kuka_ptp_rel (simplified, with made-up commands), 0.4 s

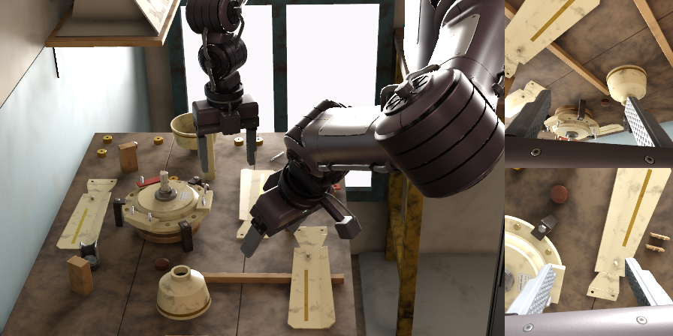R joints 83 37 -109 101 -68 -11 44, 432 -149 103, 1 0 -100, -95 -32 -1, 76. L joints 84 74 -125 137 -26 -31 83, 340 149 147, 35 -35 -87, 70 71 0, 80. Torso joints 833. Base. Camera 286 1169 861, 7 -86 -50, -100 -6 -3

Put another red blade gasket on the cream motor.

R: PTP_REL {A1 -4.39, A2 11.99, A3 -1.26, A4 18.50, A5 0.23, A6 -10.60, A7 15.17}
L: PTP_REL {A1 0.00, A2 -0.06, A3 0.01, A4 -0.04, A5 -0.02, A6 0.01, A7 0.05}
